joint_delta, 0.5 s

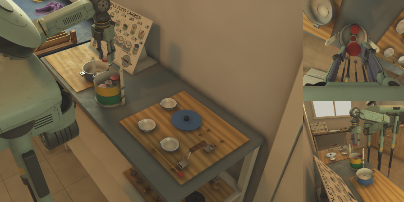R joints -93 110 74 96 68 103 -36, 590 318 1015, 0 0 -100, 47 -88 0, 39. Torso joints 613. Base. Camera 36 -776 1742, 46 63 -63, 80 -59 0

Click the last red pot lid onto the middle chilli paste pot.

R485453547560546446483487
